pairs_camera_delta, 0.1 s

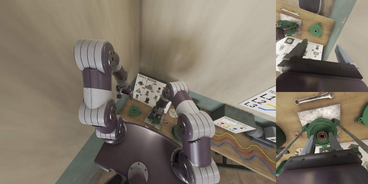R 173 221 878, 0 56 83, -88 -39 26, 46. L -97 32 716, 0 57 82, -92 -31 22, 94. Base. Camera 942, 0 -56 -83

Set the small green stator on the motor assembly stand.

R: position x=+0 y=-21 z=-31 | L: position x=+0 y=+0 z=+0 rotation rx=+0.1 ry=+0.0 rz=+0.0 | base forward=+0 left=+0 turn_left=+0.0
